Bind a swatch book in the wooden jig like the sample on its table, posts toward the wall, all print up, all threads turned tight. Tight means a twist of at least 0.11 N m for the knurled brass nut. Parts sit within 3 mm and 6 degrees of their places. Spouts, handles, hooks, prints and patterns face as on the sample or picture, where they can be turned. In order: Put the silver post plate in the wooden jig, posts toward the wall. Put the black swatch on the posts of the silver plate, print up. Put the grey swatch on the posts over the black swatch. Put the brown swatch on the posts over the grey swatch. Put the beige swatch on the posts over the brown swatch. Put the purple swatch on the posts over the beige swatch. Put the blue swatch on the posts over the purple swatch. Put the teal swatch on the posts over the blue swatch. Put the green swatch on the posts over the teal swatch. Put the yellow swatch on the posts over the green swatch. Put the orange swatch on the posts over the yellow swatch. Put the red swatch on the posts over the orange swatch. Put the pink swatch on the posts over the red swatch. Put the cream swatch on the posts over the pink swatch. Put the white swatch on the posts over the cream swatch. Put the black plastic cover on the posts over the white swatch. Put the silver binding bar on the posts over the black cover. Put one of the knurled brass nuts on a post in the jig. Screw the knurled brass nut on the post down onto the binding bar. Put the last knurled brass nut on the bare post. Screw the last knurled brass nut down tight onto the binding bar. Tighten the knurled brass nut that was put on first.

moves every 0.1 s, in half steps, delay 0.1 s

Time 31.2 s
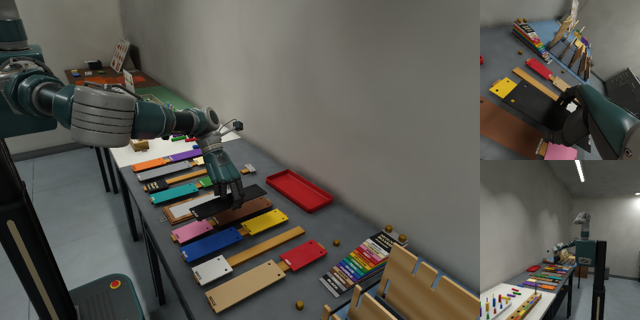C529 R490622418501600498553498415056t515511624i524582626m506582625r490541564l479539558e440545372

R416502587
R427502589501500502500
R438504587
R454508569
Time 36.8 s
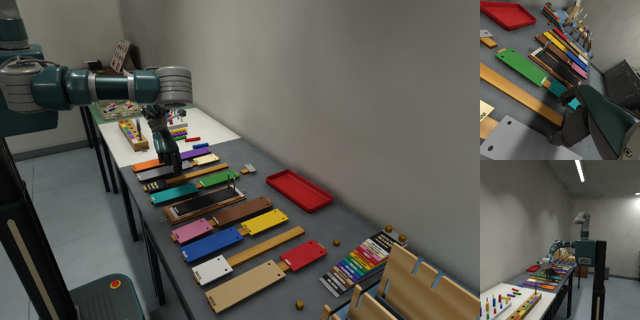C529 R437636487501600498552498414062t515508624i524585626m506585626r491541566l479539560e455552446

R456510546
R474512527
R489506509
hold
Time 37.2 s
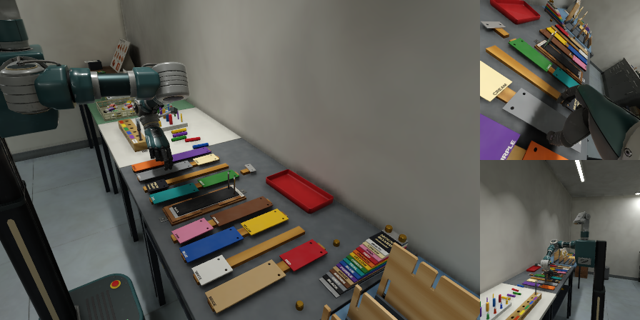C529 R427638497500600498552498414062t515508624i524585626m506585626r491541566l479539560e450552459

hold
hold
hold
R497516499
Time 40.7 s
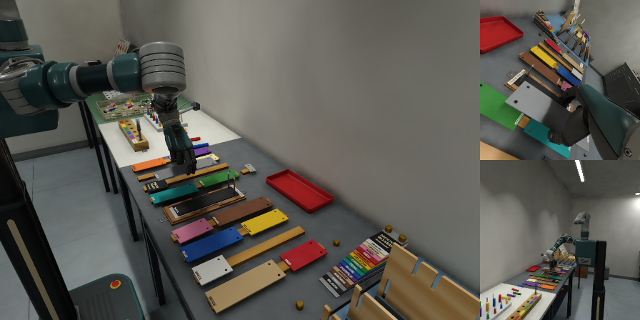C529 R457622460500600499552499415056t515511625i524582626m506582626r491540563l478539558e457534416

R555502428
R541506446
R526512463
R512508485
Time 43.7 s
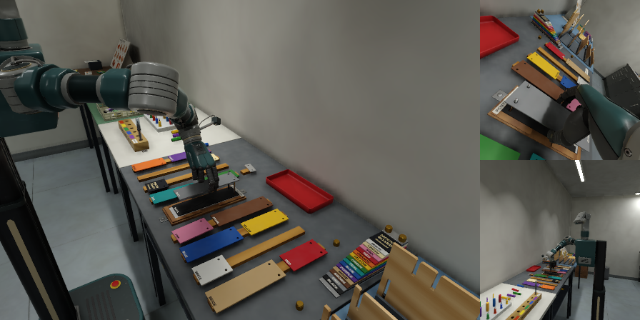C529 R473631448500600498552499415056t515511625i524582626m506582626r491540563l478539558e455542400

R498544501
R498542501e504530509
R497534499
R496524501e499528498
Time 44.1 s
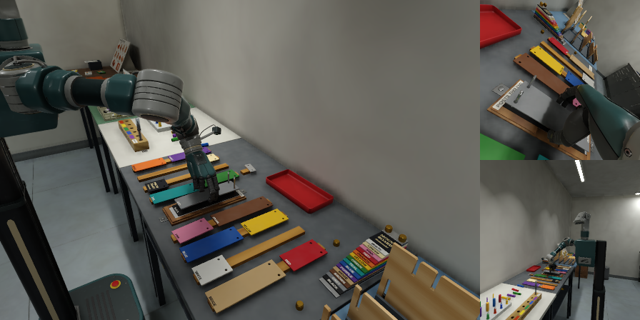C529 R473640448500600498552499415056t515511625i524582626m506582626r491540563l478539558e455547403

R496512501t500501500i500499500e499518498
R497504499t500499500i500501500m500501500e499510498
Rt500498500i500502500m500502500e499504498
Rt500498500i500503500m500503500
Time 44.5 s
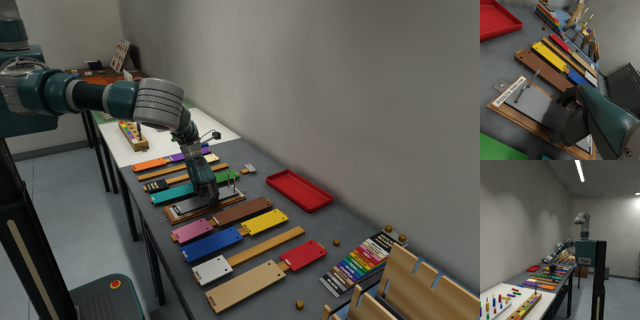C529 R473644448500600498552499415056t515511625i524582626m506582626r491540563l478539558e455550403

Rt500498500i500502500
Rm500502500r500500501l500500501
Rr500500502
hold
Rl501500501
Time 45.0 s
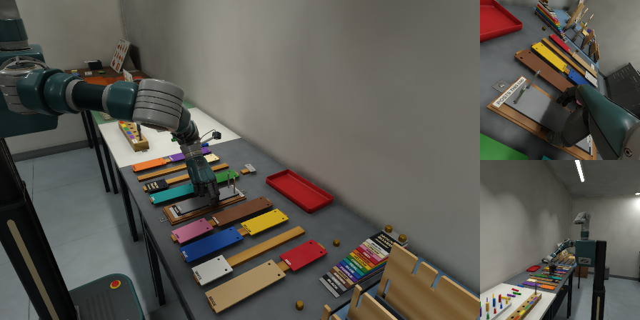C529 R473643448500600498552499415062t515508625i524585626m506586626r491540565l478539558e455551402

hold
R498496501
R500482500
R505466497
R532462483
R563468468r499500501
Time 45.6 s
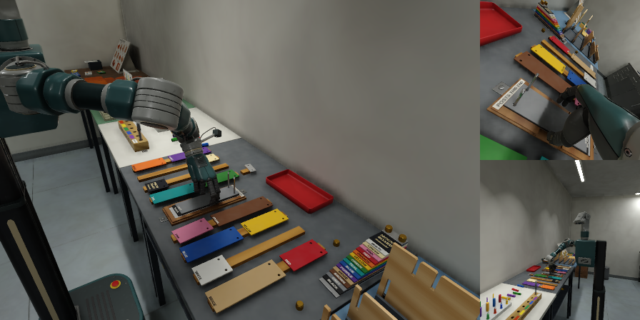C529 R474640448500600498552499415062t515508625i524585626m506586626r491540565l479539559e455549401

R587480457
R593492455499500498500
R587500457
R574504463
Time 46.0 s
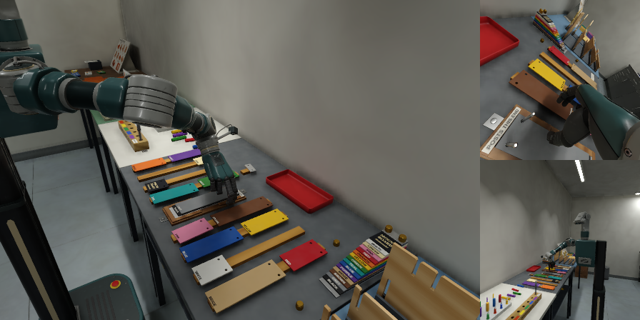C529 R487636441500600499552499415062t515508625i524585626m506586626r490540566l479539559e453547395

R550508474
R526512485
R507508496
hold
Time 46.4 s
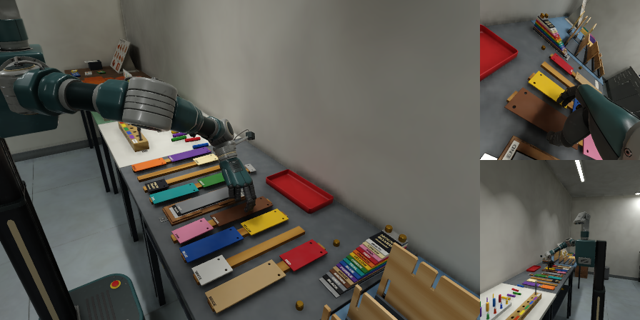C529 R501638435500600498552499415062t515508625i524585626m506586626r490540566l479539559e453548395

hold
hold
hold
R497514502500502500500e505500511
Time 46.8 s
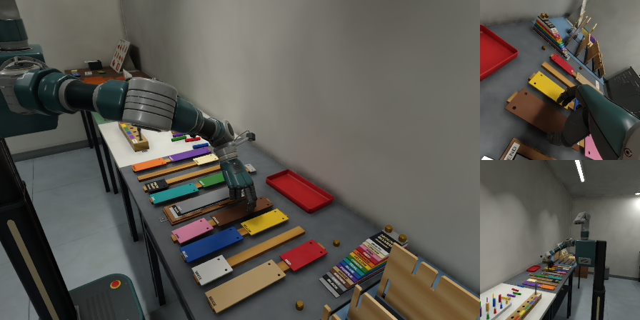C529 R502639434500600498552498415062t515508625i524585626m506586626r490540566l479539559e453548395

R496528505
R496534505
R497528502
hold
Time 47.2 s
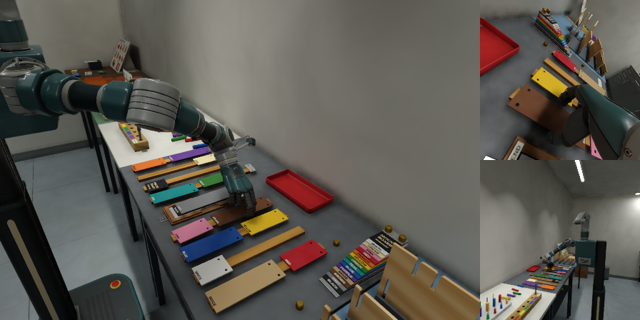C529 R502644435500600498551498414062t515508625i524585626m506586626r490540566l479539559e454549398

R497504499
hold
Rt500504500i500496500m500495500
hold
Rt500504500i500496500m500495500
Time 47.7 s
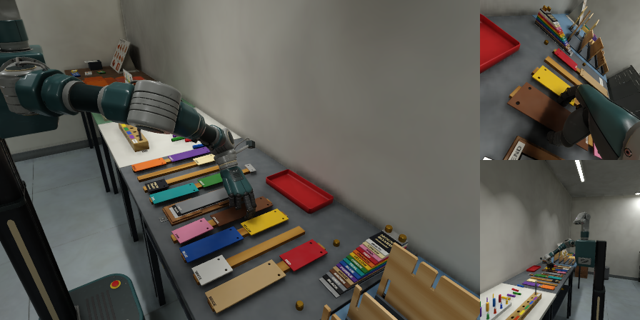C529 R501646435500600498551498414061t515509625i524584626m506585626r490540566l479539559e454550398

Rt500501500i500500499m500499500
Rt500502500r500500499l500500499
Rm500500499r500500498
Ri500499501m500499500
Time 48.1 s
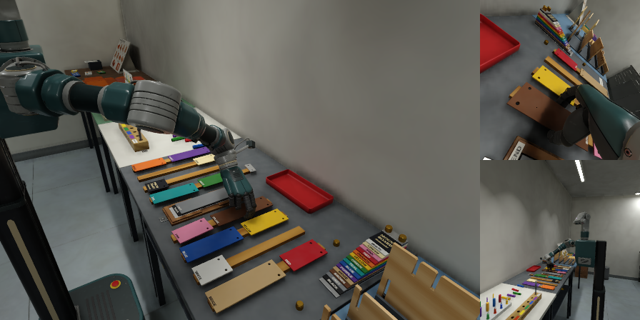C529 R501646435500600498551498414057t515510625i524582625m506582626r490540566l479539559e454550398

Rr500500498l500500499
Rm500498500
Ri500499500
hold
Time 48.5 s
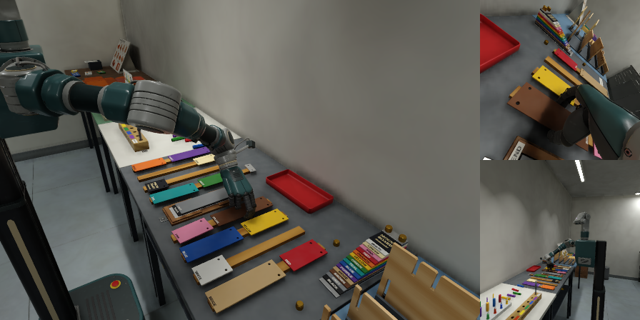C529 R501646435500600498551498414056t515511625i524582626m506582626r490540564l478539558e454550398

R497490502
R497474502
R496452501
R496430501
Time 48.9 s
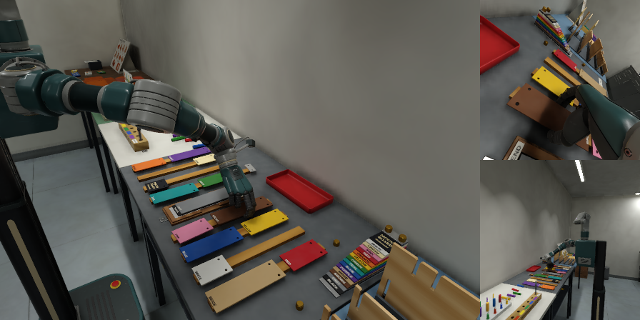C529 R501644435500600498551498414056t515511625i524582626m506582626r490540564l478539558e454549397

R485416496
R468412495
R442428488
R418456485
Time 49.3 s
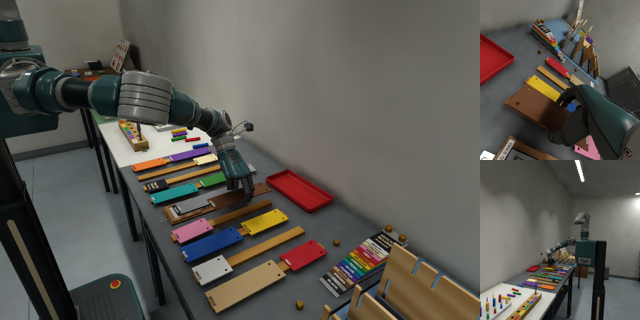C529 R499628434501600498551498414056t515511625i524582626m506582626r490540564l478539558e451543391

R404480492
R400494511e493494486
R410500538500498500500
R428504562
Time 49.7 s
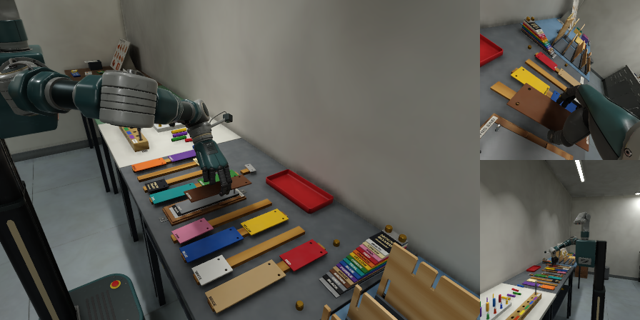C529 R481622433501600498551498414056t515511625i524582626m506582626r490540564l478539558e447541383

R449508565
R467510551
R480512528
hold
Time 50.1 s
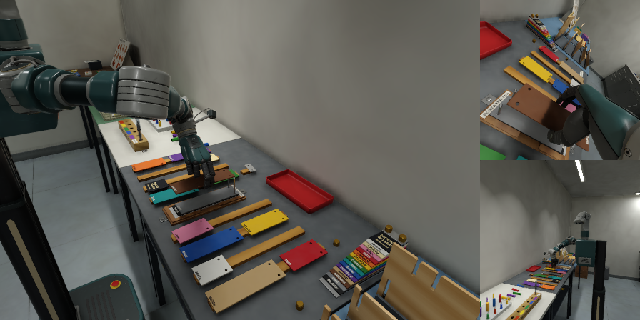C529 R470623444501600498552498415056t515511625i524582626m506582626r490540564l478539558e452541393

R496502501
hold
hold
hold
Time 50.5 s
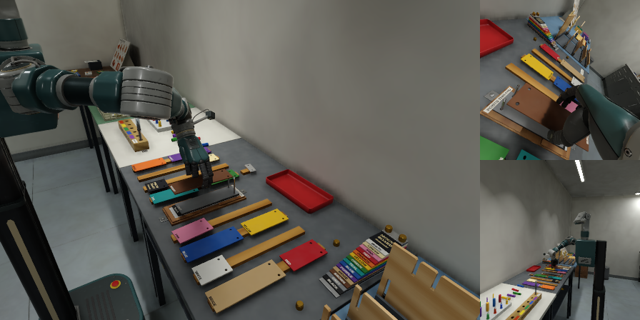C529 R469624445501600498552498415056t515511625i524582626m506582626r490540564l478539558e453542394

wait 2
R508500509
R520502516
R524504518
R517504515
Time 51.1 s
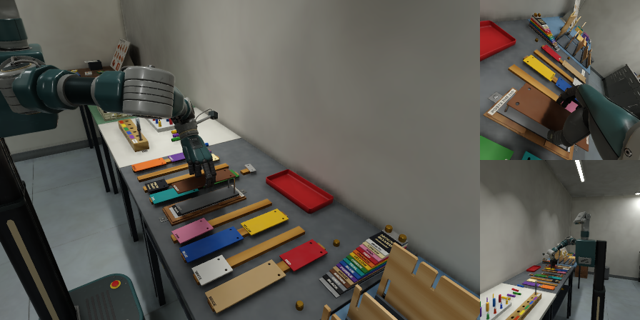C529 R472625447501600498552498415056t515511625i524582626m506582626r490540564l478539558e453542396

R507504507
R501504502
R497508499
R498510501
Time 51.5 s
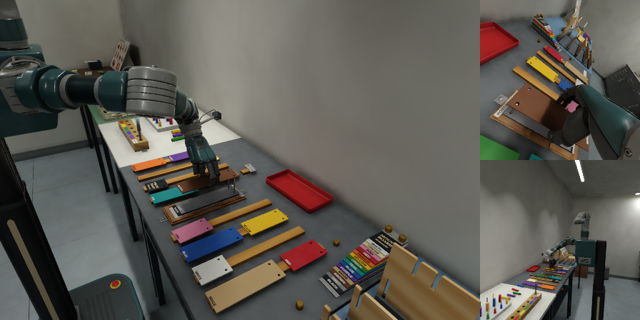C529 R474626449501600498552498415056t515511625i524582626m506582626r490540564l478539558e454543398

R497508502
R498506501
R496506501
hold
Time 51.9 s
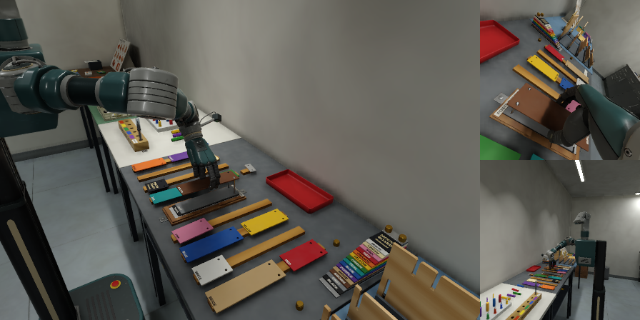C529 R474628449501600498552498415056t515511625i524582626m506582626r490540564l478539558e454543398

R496502501
R498500501
R498500501
hold
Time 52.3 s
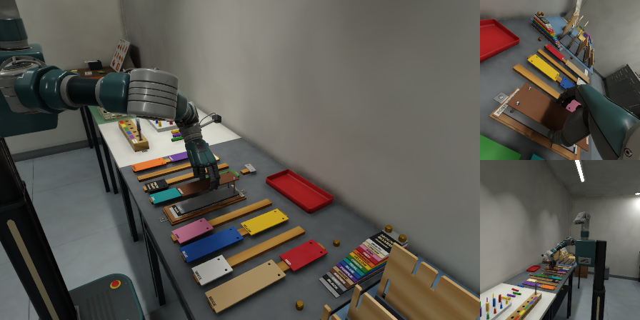C529 R474629449501600498552498415056t515511625i524582626m506582626r490540564l478539558e454544398

hold
R497510499
R497522499
R497534499
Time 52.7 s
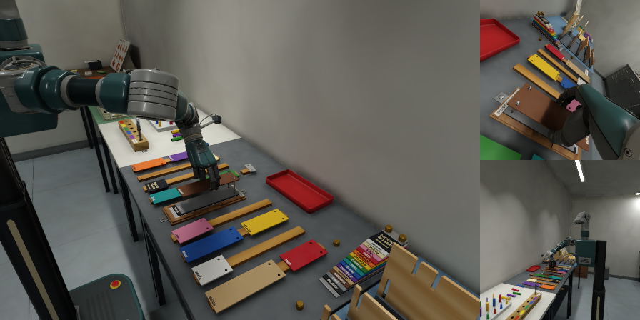C529 R474630449501600498552498415056t515511625i524582626m506582626r490540564l478539558e454544399

R498538501
R498540501
R496540501
R496534501
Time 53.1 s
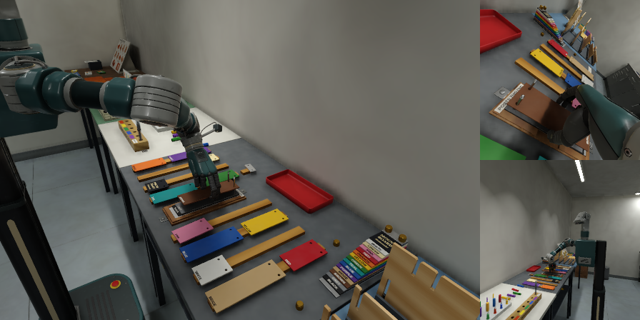C529 R474637449501600498552498415056t515511625i524582626m506582626r490540564l478539558e455548401

R497524499m500499500e503504512
Rt500501500m500499500e502498506
R498502501t500499500i500501500m500501500
Rt500498500i500502500m500502500
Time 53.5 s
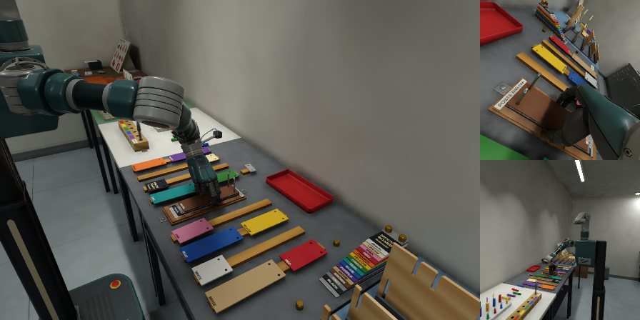C529 R474643448501600498552498415056t515511625i524582626m506582626r490540564l478539558e456550403

Rt500498500i500503500m500503500
Rt500498500
Rt500499500m500502500r500500501l500500501
Rr500500502
hold
Rl501500501
